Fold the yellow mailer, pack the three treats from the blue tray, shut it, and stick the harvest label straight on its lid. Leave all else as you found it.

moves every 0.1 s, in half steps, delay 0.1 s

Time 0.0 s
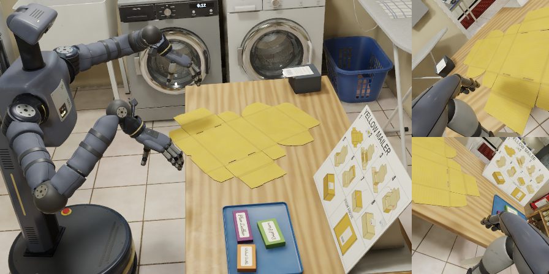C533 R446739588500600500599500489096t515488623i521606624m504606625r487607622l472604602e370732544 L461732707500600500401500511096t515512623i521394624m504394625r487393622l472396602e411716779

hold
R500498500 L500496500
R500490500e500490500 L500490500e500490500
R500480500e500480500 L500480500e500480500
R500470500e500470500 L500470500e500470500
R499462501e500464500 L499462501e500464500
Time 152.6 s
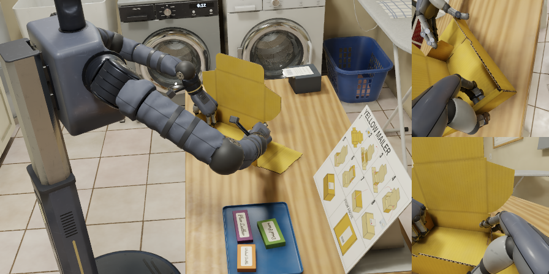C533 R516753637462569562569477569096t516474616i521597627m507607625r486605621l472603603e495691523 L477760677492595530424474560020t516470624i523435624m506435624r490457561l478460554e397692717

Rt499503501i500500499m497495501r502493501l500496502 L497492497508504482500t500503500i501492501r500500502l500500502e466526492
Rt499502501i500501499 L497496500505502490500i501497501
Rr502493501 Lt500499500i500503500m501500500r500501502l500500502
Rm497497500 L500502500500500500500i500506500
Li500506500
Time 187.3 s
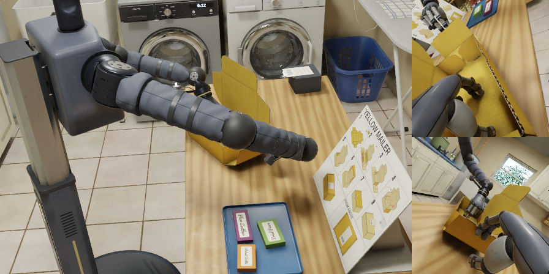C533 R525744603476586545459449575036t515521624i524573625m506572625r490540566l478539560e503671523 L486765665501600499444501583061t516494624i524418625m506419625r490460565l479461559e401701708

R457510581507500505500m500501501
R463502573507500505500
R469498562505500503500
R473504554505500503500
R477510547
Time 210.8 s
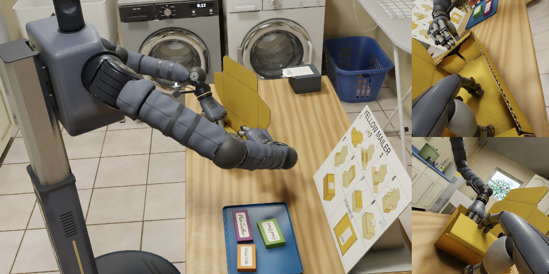C533 R513752621469575559465433566073t515503625i524590625m506591625r490540566l479539560e497691530 L486765665501600499444501583060t515491624i524417625m507416625r490460565l479461559e401702708

R490492525493500495500
R491492524490500495500
R493494525492500497500
R493498525492500497500
R493500522490500495500
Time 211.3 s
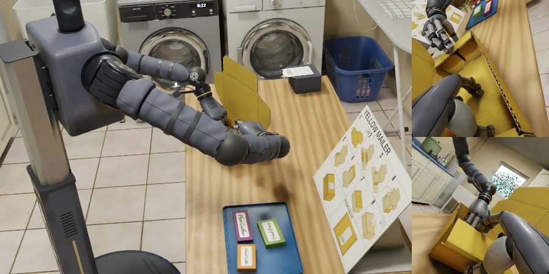C533 R509750627472580554463439570073t515502624i524590625m506591625r490540566l479539560e499688530 L486765664501600499444501583060t515491624i524417625m507416625r490460565l479461559e401702708

R495502518489500494500
hold
R502502506497500500500t500502500
hold
hold
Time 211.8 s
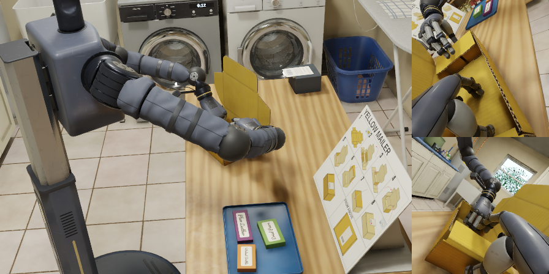C533 R508750630475584548461446574074t515502624i524590625m506591625r490540566l479539560e500686531 L486765664501600499444501583060t515491624i524417625m507416625r490460565l479461559e401702708

hold
Rt500502500
R501504504497500500500t500501500i500494500m500495500
R501506504492500497500
R502506506488500495500i500494500m500495500
R502508506488500495500i500494500m500495500
R501508504488500495500i500495500m500495500
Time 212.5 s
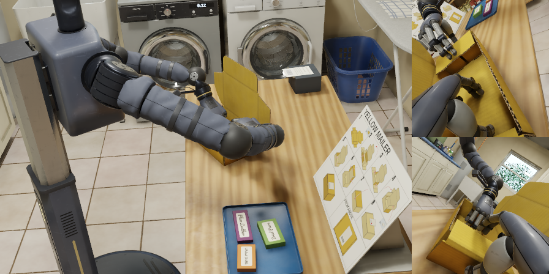C533 R508751630477587544460451577068t515502624i524585625m506586625r490540566l479539560e501684531 L486765664501600499444501583060t515491624i524417625m507416625r490460565l479461559e401702708

R503508503486500493500i500495500m500495500
R504508504489500494500i500495500m500495500
R504510502490500495500t500502500i500499500m500499500
R506512500490500495500t500509500i500497500m500497499r500500498l500500499
R506516500489500496500l500500498
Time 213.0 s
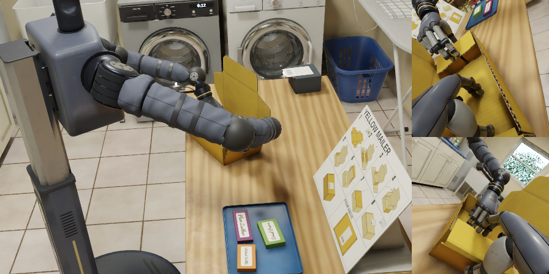C533 R507752630482592535457461581063t515502624i524580625m506582625r490540566l479539560e503680533 L486765665501600499444501583060t515491624i524417625m507416625r490460565l479461559e401702708

R504518499489500496500t500509500i499494500m500494499r500500497
R504520499490500495500i499493500m500493500r500501498l500501498
R504524499488500495500t500509500i499491499m500491499r500501498
R506526498486500493500t500510500l501501498
R506530498486500493500t501512500r500500498
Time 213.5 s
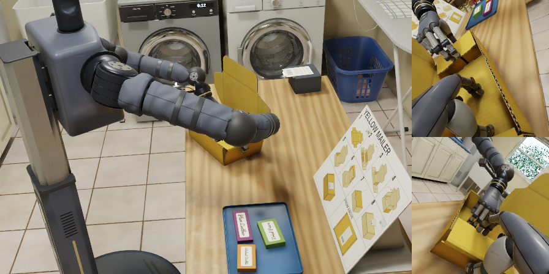C533 R508752630485594529456467583060t515507624i524581625m507583625r490541563l478540557e505677534 L486765665501600499444501583060t515491624i524417625m506416625r490460565l479461559e401702708

R506532495485500495500t501513500i499490500m499490500
R506536495485500495500t500514500m499490500l500500499
R506538495483500493500t500515499i499489500m499488499
R507542493482502492500
R507544493481502493500t501516498i499487499m499487499r500501499
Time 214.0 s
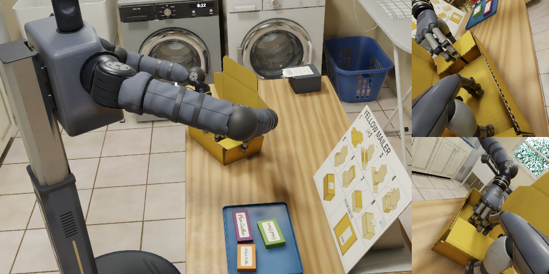C533 R508752630488596524454473585059t515509625i524582625m507584624r490541561l479540555e506674536 L486765665501600500444501583060t515491624i524417625m506416625r490460565l479461559e401702708

R509546492481500493500t501518498i499486499m499486499l500500499
R509550492481500493500
R509550489t501520498i499485499m499484499r500500499
R509552489482502495500t501521497i499484499
R509552489481502493500t501522497m499483499r500500499
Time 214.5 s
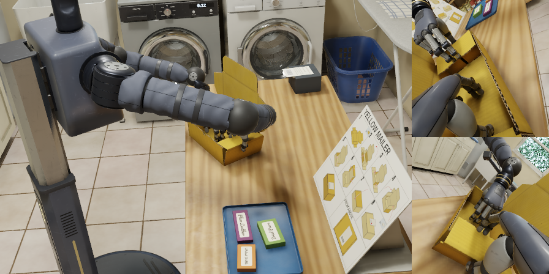C533 R508751630491597520454478586059t515509625i524582624m507584624r490541560l478540554e507671537 L486765665501600500444501583059t514490624i524417625m506416625r490460565l479461559e401702708

Rt501524497i498483499l500501499
hold
Rt501526496i498482499m499481498r500501499
hold
Rt502528495i498480498r500501499l501500499
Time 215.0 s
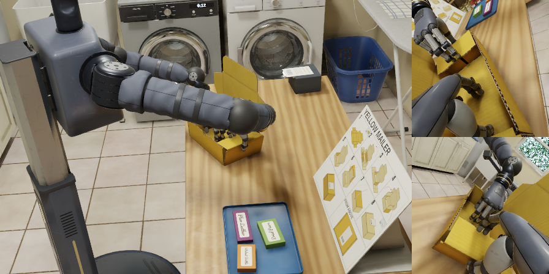C533 R508751630492598520454479586058t515510625i524582625m507585624r490542559l478541553e507671537 L486765665501600500444501583059t514490624i524417625m506415625r490460565l479461559e401702708

Rt502529495m499480497
Rt502530494i498479498m499479497r500500499
hold
R511542488487500498500t502532494i498478498m499478497r499500499
R512522484498500504500t502533493i498478497l500500499
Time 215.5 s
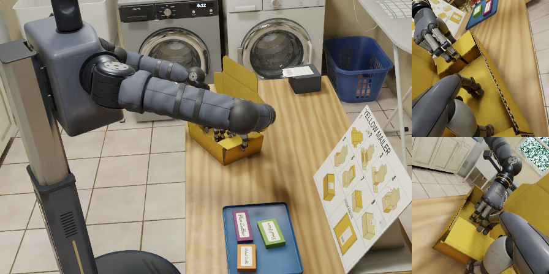C533 R508751630491598520454478586058t515511625i524582625m507585624r490542558l479541552e507671537 L486765665501600499444501583059t514490624i524417625m506415625r490460565l479461559e401702708

R511508485508500509500t502535491i498475496m499475495r500501499
R509502489518500511500t503535491i498473496m499472494
R507496493523500514500t503535491i498472495m499471493r500501499l500501499
R506494498526500514500
R506492500526500514500i498476495m499476493
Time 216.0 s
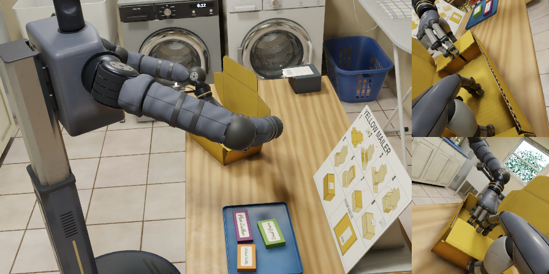C533 R508751628481591536457459581056t515510624i524579626m506582626r490543557l478542551e504678531 L486765665501600499444501583060t516491624i524417625m507416625r490460565l479461559e401702708

R503492503525500513500t504540491i498480496m500479494r500500499
R500492506519500510500
R498494510514500507500
R498498510505500503500
R496502511500498500500
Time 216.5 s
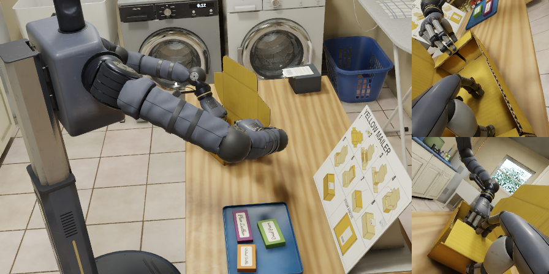C533 R509750628475583549461445574057t514506624i524577626m506579627r490543556l478542551e500685529 L486765664501600499444501583060t516492624i524418625m507417625r490460565l479461559e401702708

R498502513499498499500
hold
R498500510503500503500
hold
hold
R509508492512498508500t502522498i499491498m500490497
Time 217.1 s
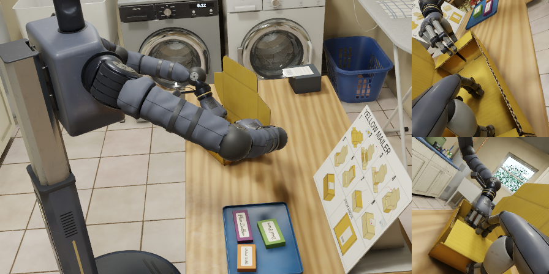C533 R509750628476585547460447575056t515507624i524576626m506579627r490543556l478542551e500685529 L486765664501600499444501583060t516492624i524418625m507417625r490460565l479461559e401702708

R518514476523498514500t501500500i500501500m499500500
R516512478530500516500t500498500i500502500m500502500
R509508489530502516500
R503504500521500511500t500499500
R498500510t501508500i500496499m500494498r500497510l501497509
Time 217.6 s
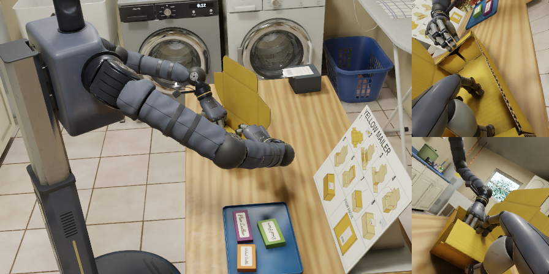C533 R511751624468574560465433565060t515505624i524578626m506581627r490543556l478542551e497692531 L486765665501600499444501583060t516491624i524417625m507416625r490460565l479461559e401702708

R496498517t501511500i500495499m500493498r500497508l501497507
R495496518497500500500r500499505
R495494518493500498500t500508500i500496500m500496499l500501500
R496494517492500497500t500507500i500496500m500496500r500501498l500501498
R495494515490500495500i500496500m500496500r500500498
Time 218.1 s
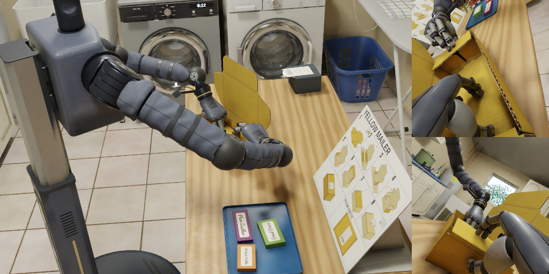C533 R509750627466570563467429562046t515513624i524573625m506574625r490541563l479539557e497693531 L486765665501600499444501583060t516491624i524417625m507416625r490460565l479461559e401702708

R498494513489502494500t500506499i500496500m500496500r500500497l500500498
R501496510i500497500m500497500l500501498
R502500506497500500500t500504500r500501498
Rt500502500i500498500l501500500
Ri500499500m500499500r500500501
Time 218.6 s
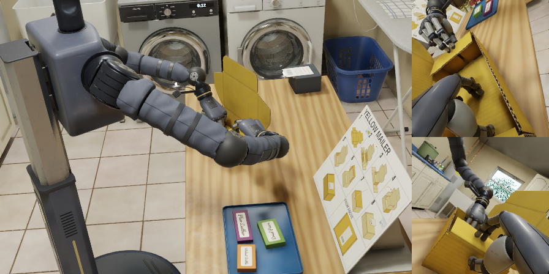C533 R508748629470576558464434567036t515518624i524568625m506569625r490541560l478541554e498690530 L486765665501600499444501583060t516491624i524417625m507416625r490460565l479461559e401702708

R503504503t500501500r500499502l501499502
Rr500499503
Rl500499502
R501506504r500500502
Rt501500500l500500501
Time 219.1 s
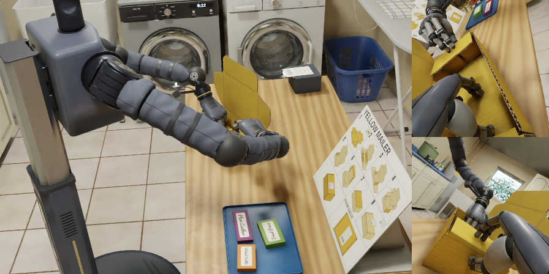C533 R508748629470576558464434567036t515518624i524568625m506569625r490541562l479540556e498690530 L486765665501600499444501583060t516491624i524417625m507416625r490460565l479461559e401702708

Rr500500501l500500501
Rr500500501
hold
Rt500501500
R503504503497500500500t499500500r500500499
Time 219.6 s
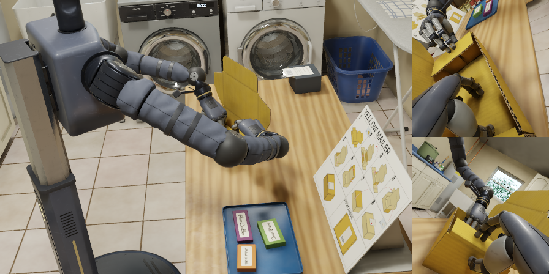C533 R508748629470576558464434567036t515517624i524568625m506569625r490541564l479539558e498690530 L486765665501600499444501583060t516491624i524417625m507416625r490460565l479461559e401702708

R503504503496500498500t500499500m500501500
R504504502495500497500t500499500
Rt501500500
R504504502496500498500
R503506503493500498500t500501500i500501500
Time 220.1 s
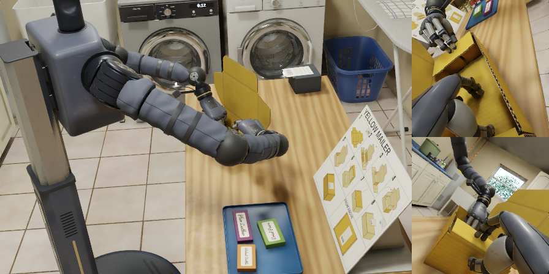C533 R508749629471578556463437568037t515517624i524567625m506570625r490541563l479539558e498689530 L486765665501600499444501583060t516491624i524417625m507416625r490460565l479461559e401702708

R504506504492500497500t500503500m500499500
R502508506490500495500
R502510506486500493500
R501512507482500492500
R501514507481500490500
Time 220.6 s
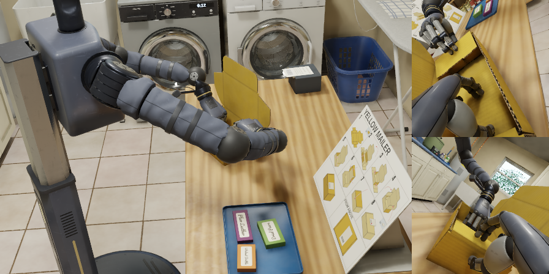C533 R508750629474583549461445573035t516519624i524568625m506569625r490541563l479539558e500686530 L486765665501600499444501583060t516491624i524417625m507416625r490460565l479461559e401702708

R499516508478500490500
R501520510474500488500
R501520510472500487500i500499500
R499522508474500486500m500499500e522458528
R501520507475500487500e521458532
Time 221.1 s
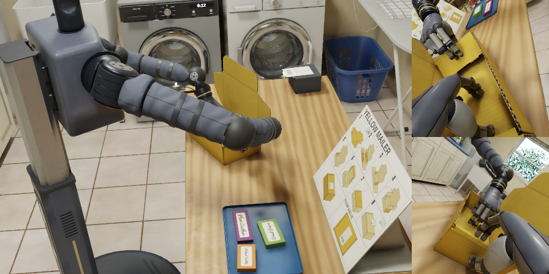C533 R508754629482593532456463582035t516519624i524569625m506570625r490541563l479539558e504679534 L486765665501600499444501583060t515491624i524417625m507416625r490460565l479461559e401702708

R501516507477500489500
R504514504482500492500r500500501
Rr500500502
R504510502497500500500i500499500r500500503
hold
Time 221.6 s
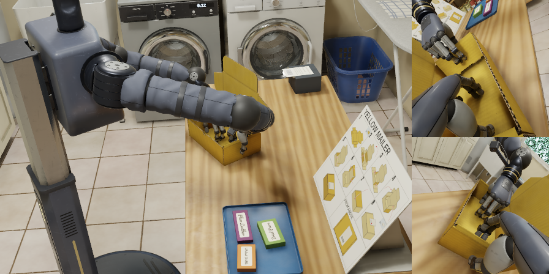C533 R508756630493599514454484587034t516519624i524568625m506569625r491541561l479539558e508670540 L486765665501600499444501583060t515491624i524417625m506416625r490460565l479461559e401701708

Rr500500504
R502510506t499505500i500501500m500496500r499499505l500500502
R498508513
R496506514t500505500m500501500
Rt500501500m500502500
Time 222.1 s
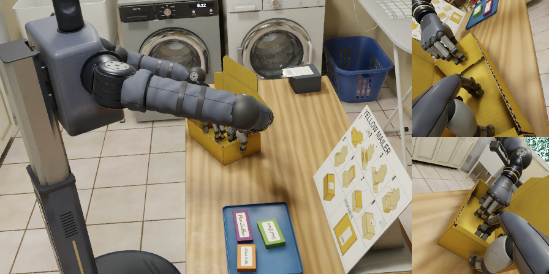C533 R507756631494599514454485587030t515523624i524569625m507567625r490540563l478539559e508670541 L486765665501600499444501583060t515491624i524417625m506416625r490460565l479461559e401701708

R501508504t501515497i499494499m500494498r500501502l501500499
R503508503t503528491i498487497m499485495r500501499l501500497
R503510500t504538485i498483495m499481493r500501497
Rt504537485m499487495l501500497
R501506504t504536484i499492497m500492497r500501498l501501498
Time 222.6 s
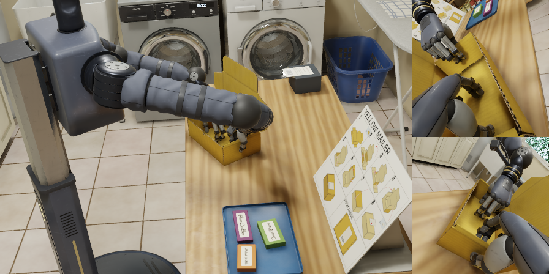C533 R508756630494599514454485587015t515528623i522558623m506558622r490542561l479539557e508669541 L486765665501600499444501583060t515491624i524417625m506417625r490460565l479461559e401701708

R501506504t504535485i499493498m500492497r500501498l501501498
R501506504r500501498l500500498
R500506503i499492497m499491496r500500498l500500498
Rt503532486m499490496r500500498l500500498
R500506503t503531486i499491496l500501498
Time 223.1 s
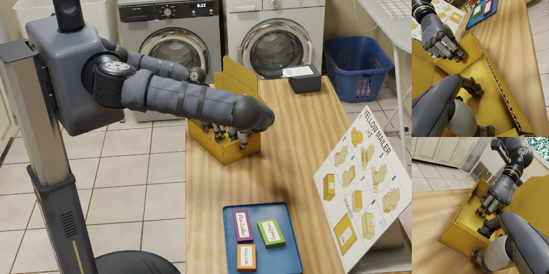C533 R508757629494599513453485587010t515532623i522558623m507558623r490544558l479540554e508670541 L486765665501600499444501583060t515491624i524418625m506417625r490460565l479461559e401701708

Rr500500498l500501498
R501506504t503530486m499489495
R500506503500500503500
hold
hold
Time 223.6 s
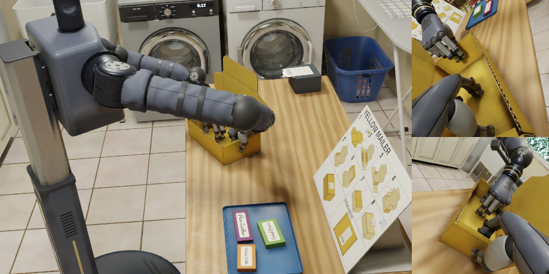C533 R508757629494599514453485587010t515533623i522558623m506558623r490544556l478541551e508670540 L486765665501600499444501583060t515491624i524417625m506417625r490460565l479461559e401701708

R501506501503500503500
R504506499504500504500
R504506496505500506500
R504506496505500506500
R504506496505502506500t503532485i498486495m499485494l500501499
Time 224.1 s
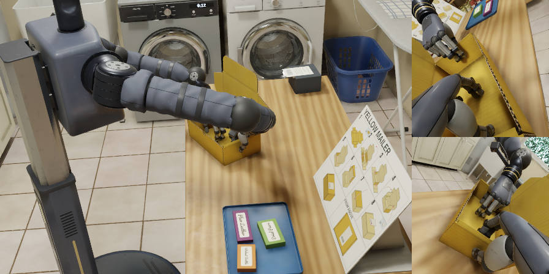C533 R508757629493598516453483586010t515534623i522558623m506558624r490544556l478541551e508671539 L486765665501600499444501583060t515491624i524417625m506416625r490460565l479461559e401701708

R506506495507502507500
R506506495507502507500
R506506495505502506500
Ri499485494m498484492
hold
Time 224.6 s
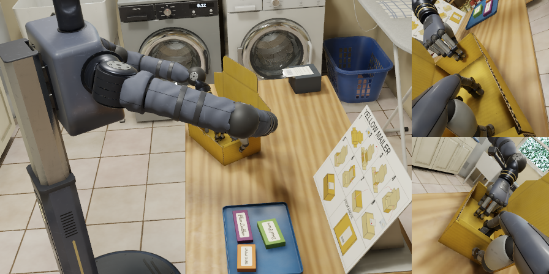C533 R508757629490597520453478586009t515534623i522558624m507558625r490544556l478542550e506674537 L486765665501600499444501583060t515491624i524417625m506416625r490460565l479461559e401701708

hold
hold
hold
R503508500489500496500t501517494i499493497m500492496r500499500
R500508506476500491500t501500500i499500500m500499500r500500501
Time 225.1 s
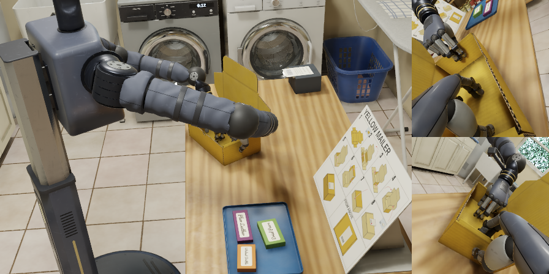C533 R508757629490598520453478586009t515534623i523558624m505558625r490544556l478542550e506674537 L486765665501600499444501583060t515491624i524417625m506416625r490460565l479461559e401701708

R498506507471502491500t500498500i500502500m500502500r500500501
R498504507468502491500t500497500i500503500m500503500
R501502507466500492500
R504502507468500494500
R504504507468500491500e502460565
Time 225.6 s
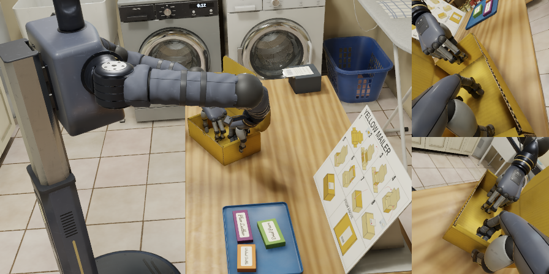C533 R508757629500600492453507588016t515531623i523561624m505562625r490544557l478542550e511660550 L486765665501600499444501583060t515491624i524417625m506416625r490460565l479461559e401701708

R502506506468500488500e498472558
R502512506471502488500
R502518506474502488500t500501501i501502501m501499500r500496509l501497509e493492552
R502522506481500490500t501506499i500499500m501496499r500496507l501498507e494510535
R503526503489500494500t501511497i500496499m501494498r500498502l501499503e496520522
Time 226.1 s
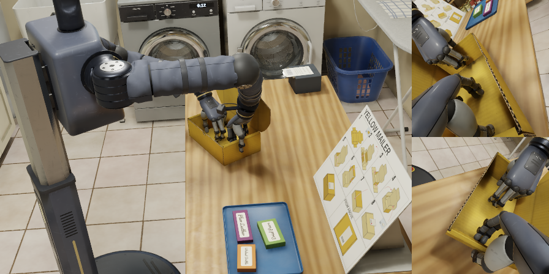C533 R508758629510594467456534583017t515531624i523562625m505563625r490541562l478539555e510654567 L486765665501600499444501583060t515491624i524417625m506416625r490460565l479461559e401701708

R503526503l501501498e497518508
R503522503499500501500t501508499i500498500e498522504
R501518501t501506499i500501501m500497500r500500497l500501498e499516501
Rt501506499l500500498e499506501
Rt500504499i500501500m500499500r500501497l500500498
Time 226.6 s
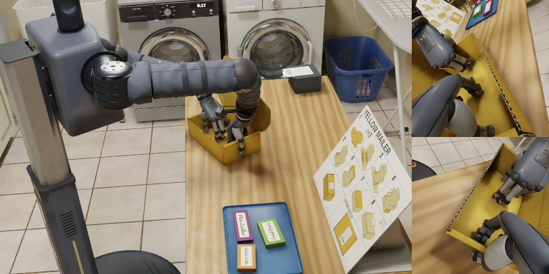C533 R508762629512593464456537582014t515532623i523560625m507561624r490541560l479541554e509658569 L486765665501600499444501583060t515491624i524417625m506416625r490460565l479461559e401702708

R500510503t500502500i500501500l500501499
Rt500504500r500501500
R503508503t502516495i499494498m499493498r500500501l500500501
Rt503522492i499491497m499490497
R503506503501500501500t502521492i499491497m499489496
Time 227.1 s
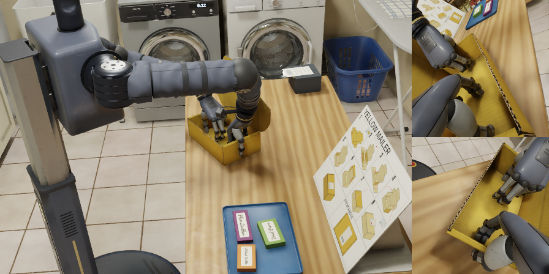C533 R508762629511593464456537582013t515533624i523561625m506562624r490542559l478541553e509658569 L486765665501600499444501583060t515491624i524417625m506416625r490460565l479461559e401701708

R504504502505500503500t502521492i499492497m499489495
R504504502507500505500t503522491
R504502502508500506500t503524491i499492497m500489495r500500499l501500499
R504502499507502505500t503525490m500489495
R504504499505502503500t503526489i499492497
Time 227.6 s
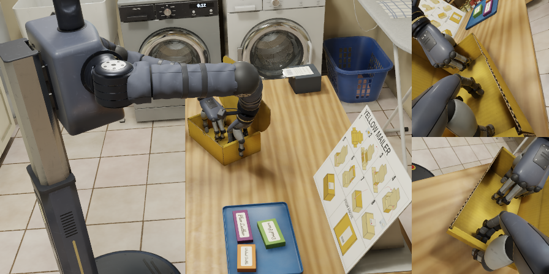C533 R508762629509595469455532583008t515534623i523557623m506558624r490543559l479541553e510659566 L486765665501600499444501583060t515491624i524417625m506416625r490460565l479461559e401701708

R504504499507502505500t504527488m499489495
R504504499507502505500t504528487i498492497l500501499
R504504499507502505500t504529487i498492497m499489495r500499499
R504504499507502505500t504530486i498492497
Rt504531485i499491496m499489494
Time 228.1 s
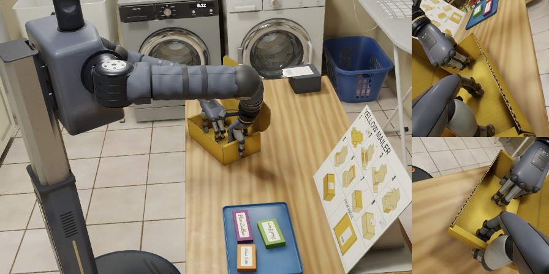C533 R508762629508596472453529584007t515535623i523556623m506557624r490545558l479542552e510660563 L486765665501600499444501583060t515491624i524417625m506416625r490460565l479461559e401701708

Rt505532484m499488494
R506504500504504502500t505533484i498490496r500499499l500500499
R506504500501504501500t505533483
R506506500500504500500
R506506500500504500500
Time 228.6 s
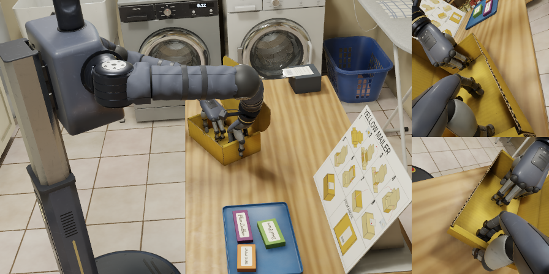C533 R508762629508595470453530583006t515535623i522555623m505556624r490545558l478542551e510661564 L486765665501600499444501583060t515491624i524417625m506416625r490460565l479461559e401701708

R504506502500504500500t505532484
R504506502500504500500
hold
hold
R504506502499502499500t504529487i499492497m500489495
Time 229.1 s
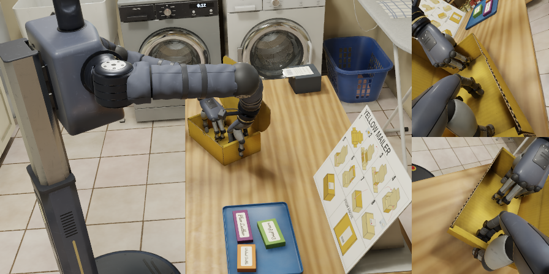C533 R508763629509595469454532583005t515536623i522555623m505557624r490545558l478542551e510660565 L486765665501600499444501583060t515491624i524417625m506416625r490460565l479461559e401701708

R504504502495502497500t503521492i500496499m501493497
R503498503495502494500t502516494i501498499m501495497e501490513
R501490504495502494500t501513496i501500500m501496498r500499499e501488504
R501482504502500496500t501510497m500496499e503488492
R501474504510500499500t501507498i500499500e506492473
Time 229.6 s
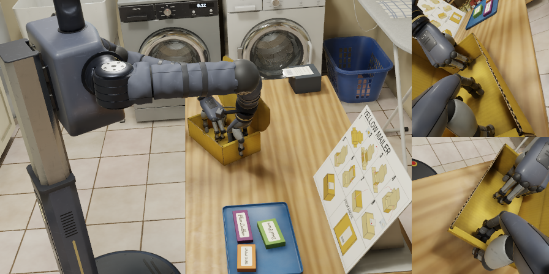C533 R508762628513593465456537582007t515536623i524558624m506559624r490545558l478542551e510658567 L486765664501600499444501583060t516492624i524418625m507417625r490460565l479461559e401702708

R503476500518500505500t501506498i500499500m499497499r500499499e506500449
R504482499526500509500t501506498i499500500e504514432 L493532504
R504492499532500512500t501507498i500498499m500496498r500499498e500530428 Li500499500
R504500499533500513500i500498500
R504506499530500513500t501506499m500496499
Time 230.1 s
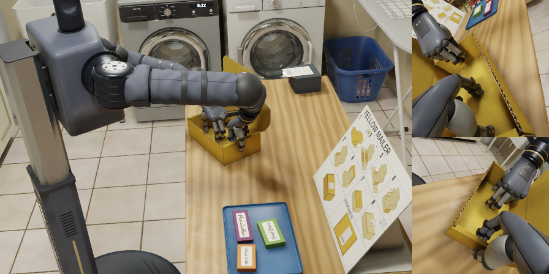C533 R508757628507599486453515587008t515535623i524558624m506559625r490544557l478542551e511661553 L486765664501600499444501583060t515492624i524417625m506417625r490460565l479461559e401702708

R506514500525500513500i500499500
R504522502514500509500
R504532502m500498499r500499501
R504540502i499499500l500500501
R503546500t500508498m500498499
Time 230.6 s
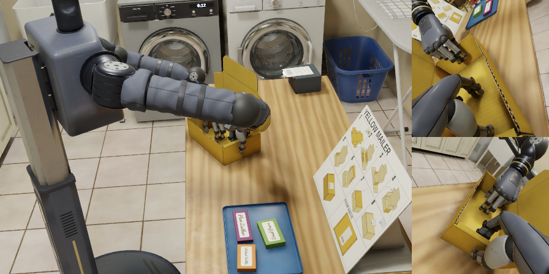C533 R508758629501600502453498588011t515531625i524557625m506557624r490543554l478542551e509670543 L486765664501600500444501583060t514491624i524416625m506416625r490460565l479461559e401702708

R501548499
R503548497
R505546493
R505546490
R503546492
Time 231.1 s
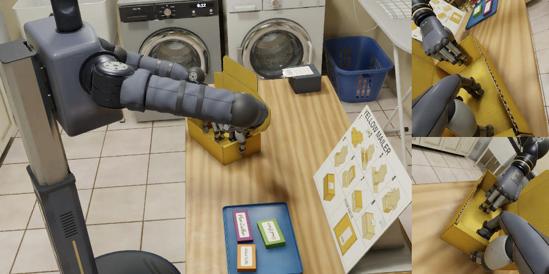C533 R508759630503600503453499588013t515528625i523556625m506555624r490542552l478542551e508670544 L486765664501600500444501583060t514490624i524416625m506416625r490460565l479461559e401702708

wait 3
R505546490
hold
hold
R505536490499500508500t501521494i500496498m500496498r500500506l501499502
R504526489502500506500t503533487i499490495m499490495
R504520489507502505500t504541481i498486494m499486493r500500505l501500500
